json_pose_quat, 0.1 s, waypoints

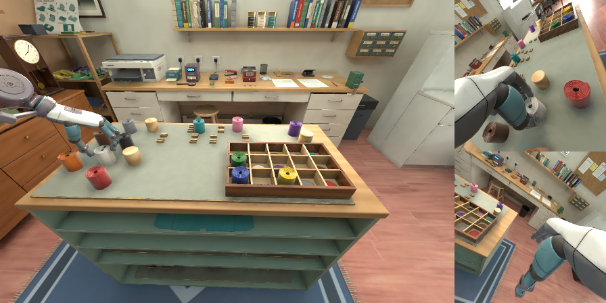R 511 -557 336, 0 0 -100, 100 0 0, 119, tips 21 -14 152, 30 130 154, 6 130 155. L 712 486 73, 2 -2 -100, -58 81 -2, 47, tips 21 -23 153, 30 -90 155, 6 -90 154. Base. Head 4 38. Camera 262 6 430, 79 6 -61, 7 -100 0
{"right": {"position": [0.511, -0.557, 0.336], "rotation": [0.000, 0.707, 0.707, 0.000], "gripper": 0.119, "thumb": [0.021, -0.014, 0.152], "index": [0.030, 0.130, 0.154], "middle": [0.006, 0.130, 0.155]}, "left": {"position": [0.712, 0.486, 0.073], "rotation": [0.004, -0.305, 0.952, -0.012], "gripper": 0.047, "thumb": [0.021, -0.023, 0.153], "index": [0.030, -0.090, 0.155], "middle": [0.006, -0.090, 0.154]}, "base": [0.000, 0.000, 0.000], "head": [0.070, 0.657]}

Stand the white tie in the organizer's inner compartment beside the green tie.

{"left": {"position": [0.712, 0.485, 0.081], "gripper": 0.032, "thumb": [0.022, -0.033, 0.152], "index": [0.030, -0.083, 0.154], "middle": [0.006, -0.086, 0.153]}, "base": [0.000, 0.000, 0.001], "head": [0.067, 0.657]}
